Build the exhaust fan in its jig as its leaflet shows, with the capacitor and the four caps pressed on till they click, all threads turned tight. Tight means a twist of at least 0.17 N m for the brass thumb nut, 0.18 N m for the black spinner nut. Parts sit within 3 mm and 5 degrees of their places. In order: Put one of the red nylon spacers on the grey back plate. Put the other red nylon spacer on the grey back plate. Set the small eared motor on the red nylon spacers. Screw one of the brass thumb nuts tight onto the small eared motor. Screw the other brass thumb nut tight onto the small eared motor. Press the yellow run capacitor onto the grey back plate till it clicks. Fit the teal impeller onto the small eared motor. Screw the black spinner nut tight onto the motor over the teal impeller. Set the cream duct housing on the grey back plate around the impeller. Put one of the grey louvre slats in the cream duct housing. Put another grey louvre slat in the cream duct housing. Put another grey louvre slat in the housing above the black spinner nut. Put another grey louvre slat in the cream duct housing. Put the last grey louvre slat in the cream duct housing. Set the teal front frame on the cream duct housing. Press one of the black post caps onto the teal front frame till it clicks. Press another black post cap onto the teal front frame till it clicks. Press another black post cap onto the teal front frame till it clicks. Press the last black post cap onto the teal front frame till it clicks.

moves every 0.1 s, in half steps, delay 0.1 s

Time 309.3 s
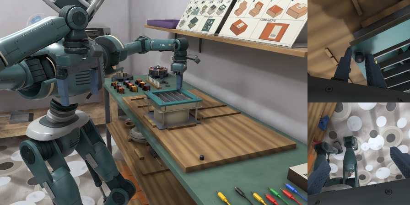C519 R448563434500600500455500411110e393540395 L532598587500600500467500406026e483552643

L500466490
L502474476500502500500
L505488447500504500500
L507498420500506500500
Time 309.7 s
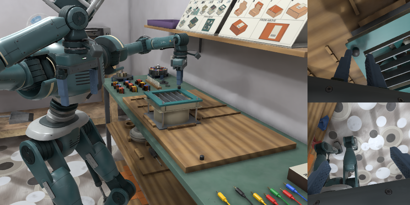C519 R448563434500600500455500411110e393540395 L532592584500600500466501406026e486553641

L509506401500508500500
L508508393500508500500
L508510390500508500500
L508510390500508500500e572510422
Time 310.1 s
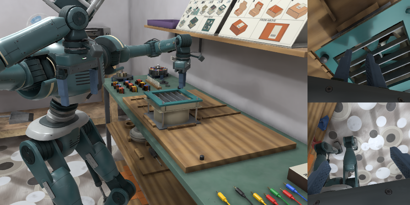C519 R448563434500600500455500411110e393540395 L534592565501600501462501408026e501556630

L508510393500510500500
L508510393498510499500
L508510393497508500500
L510512391497508500500
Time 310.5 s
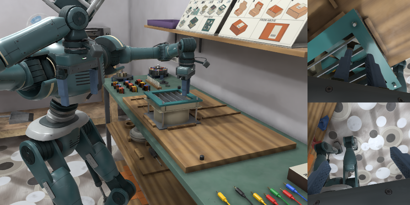C519 R448563434500600500455500411110e393540395 L535594542500600501455501410026e516558612

L510518394500508500500
L509526398500508500500
L508532400498508499500
L508536400498508499500
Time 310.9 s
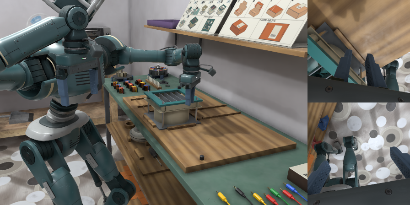C519 R448563433500600500455500411110e393540395 L537597520500600501451501413026e524561591

L509536398498508499500
L509538398500510500500
L509538398500510500500
L509538398498508499500
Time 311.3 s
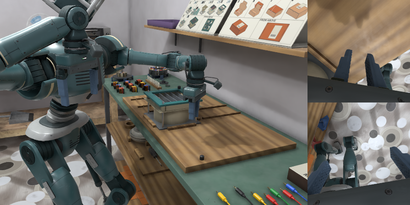C519 R448563434500600500455500411110e393540395 L539605498500600501445500416026e526563571

L509538398498508499500
L509538401498508499500
L508534408498508499500
L508530421498506499500
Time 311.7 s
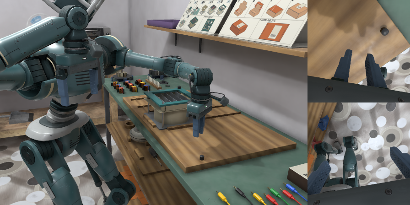C519 R448563434500600500455500411110e393540395 L541613477500600501440500420026e522565549

L506526443498504499500
L505522465
L504514485498502499500
L503506497
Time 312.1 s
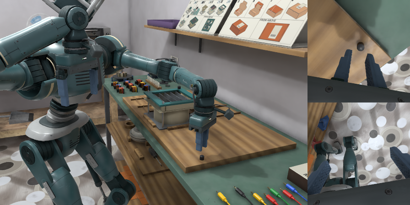C519 R448563433500600500455500411110e393540395 L542618464500600500438500422026e515565534

hold
hold
L501512498500500500503
L501524498
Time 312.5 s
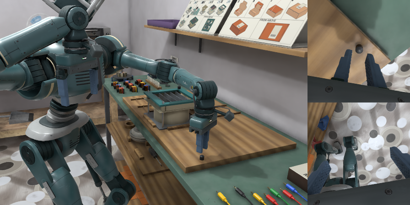C519 R448563434500600500455500411110e393540395 L542619463500600500437500422026e515565534

L501532498
L503530500
L502524501
L500518500
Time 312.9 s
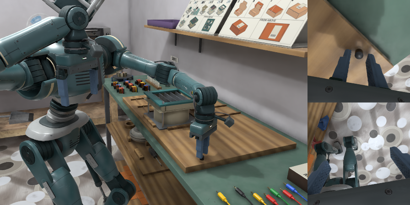C519 R448563434500600500455500411110e393540395 L543625463500600500437500422029e514568533

hold
hold
L500500500
hold
L500500500500500500471
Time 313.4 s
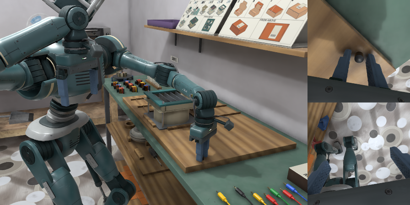C519 R448563434500600500455500411110e393540395 L542627463500600500437500422029e513569532

hold
hold
hold
L499496502
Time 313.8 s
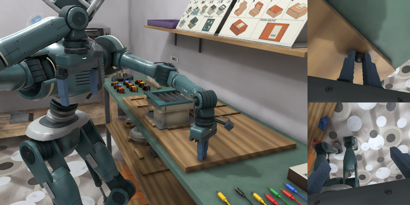C519 R448563434500600500455500411110e393540395 L542627463500600500437500422015e513569532

L495482509
L492468519
L480458543
L465454567
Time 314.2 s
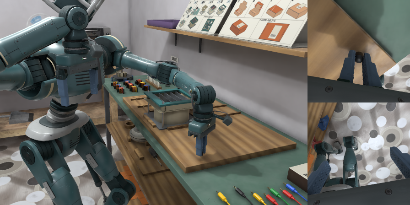C519 R448563433500600500455500411110e393540395 L541622466501600500437500422015e516568536

L458454582
L457454584500500503500
L457454584
L455454585
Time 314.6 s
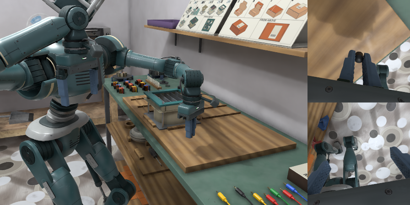C519 R448563434500600500455500411110e393540395 L532613483501600499437500422015e523566555

L455454585
L455452585
L457452584e503466578
L457454584e499460580
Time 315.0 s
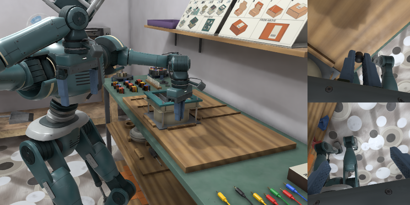C519 R448563434500600500455500411110e393540395 L523603501501600499437500422015e526564573

L455454585
L457454584e489466576
Re502498501 L460458576e484460573
L466464566e483466564
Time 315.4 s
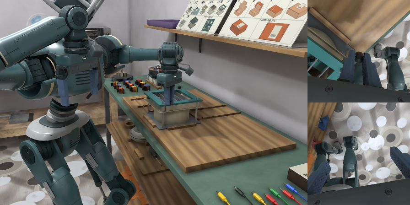C519 R448563434500600500455500411110e393540394 L514594519501600500437501422015e525556589

L475480549
L483494533
L492502516
hold
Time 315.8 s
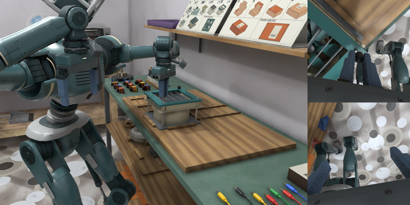C519 R448563434500600500455500411110e393540395 L509590528501600500437501422015e522552600

L498500499
hold
L500500500
L500506503
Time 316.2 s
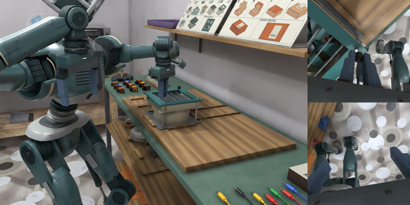C519 R448563434500600500455500411110e393540395 L509590528500600501437501422015e521552600

L502514504
L501518506
L501518506
L502514504500500497500
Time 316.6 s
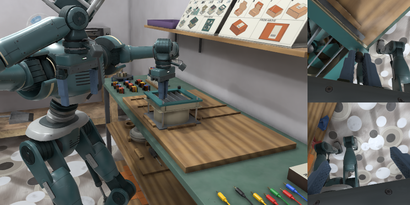C519 R448563434500600500455500411110e393540395 L509593529500600500437501422015e521553601

L502508501
hold
hold
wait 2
L500502500502500501500
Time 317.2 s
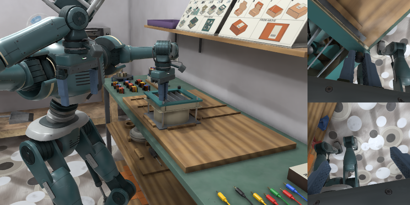C519 R448563434500600500455500411110e393540395 L509595529501600500437501422015e521554602

L500506500
L500510500
L500512500
L500512500
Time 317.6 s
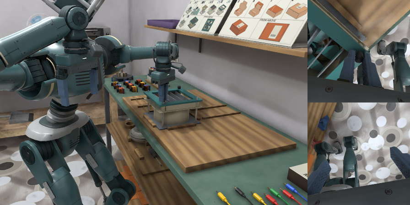C519 R448563434500600500455500411110e393540395 L509596529501600501437501422015e521555602

L500510500
L500510500
L500508500
hold
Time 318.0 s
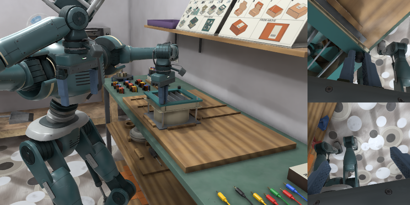C519 R448563434500600500455500411110e393540395 L509598529501600501437501422015e521556602

L500500500
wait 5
L502508501
L502516501
L502522501
L502526501
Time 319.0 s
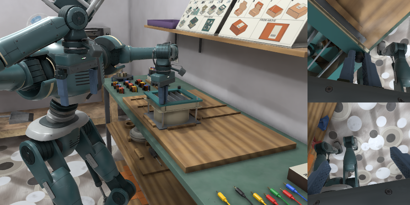C519 R448563434501600500455500411110e393540395 L509598529501600501437501422015e521556602

hold
L502524501
L500516500
L500508500
L500506500
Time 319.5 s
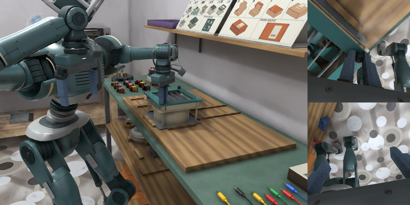C519 R448563434500600500455500411110e393540395 L509598529501600501437501422014e521556602

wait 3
L500502500
L500498500
hold
hold
L500498500500500500511
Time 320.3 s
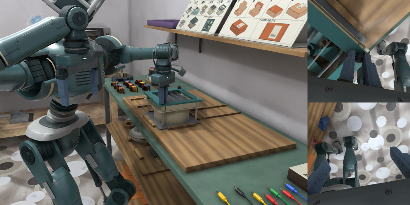C519 R448563434500600500455500411110e393540395 L509598529501600501437501422014e521556602

hold
hold
hold
L500490500
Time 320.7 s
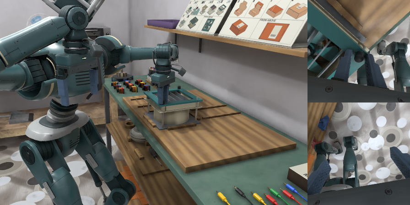C519 R448563434500600500455500411110e393540395 L509598529501600501437501422025e521556602

L502470501500498500500
L503462505500486500500
L506470515500468500500
L509484523500450500500
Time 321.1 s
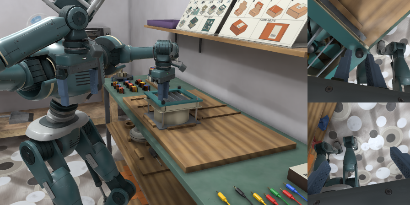C519 R448563434500600500455500411110e393540395 L510593530501600501440501420025e521554602

L511494530500434500500
L513498534500426500500
L512500536500426500500
L512500536500426500500
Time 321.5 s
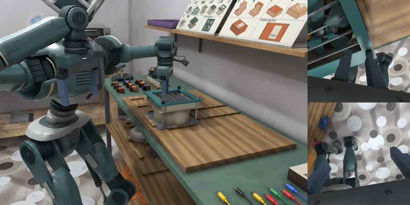C519 R448563434500600500455500411110e393540395 L512591536501600501480501402025e518553608

L513502534502424501500e479494537
L513504534502424501500
L513504534500424500500
L513504534500424500500
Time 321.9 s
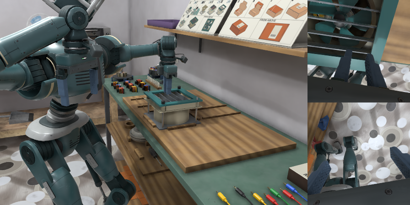C519 R448563434500600500455500411110e393540395 L515591543500600502534502406025e513552616

L513502534500424500500
L515502536500426500500
L515504536500426500500
L513504534500428500500
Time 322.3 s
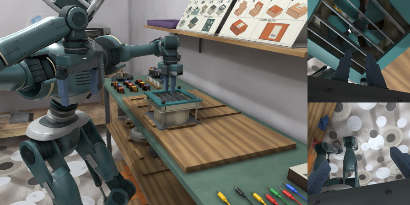C519 R448563433500600500455500411110e392540395 L517592550499600501579501438025e508553623

L511504530500432500500
L508502525500444500500
L506502518500462500500
L504500511500478500500
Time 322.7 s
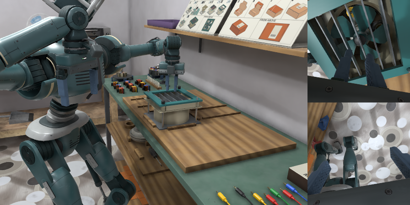C519 R448563434500600500455500411110e392540395 L520593557499600500598501482025e503553628

hold
hold
hold
hold
B500500501
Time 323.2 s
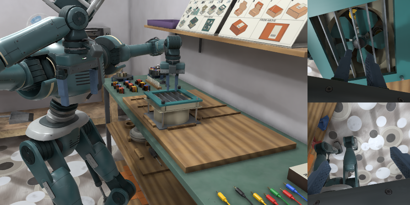C519 R448563434500600500455500411110e393540395 L520593558499600500600501492025e502553629

B499501503
B499502505
B498502507
B498502509
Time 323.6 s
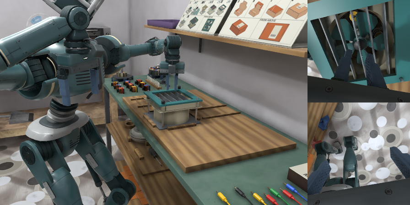C519 R449563435500600500456500410110e393540395 L520593560499600500600501492025e501553630

B498503510
B498504511
B497504512
B497504514
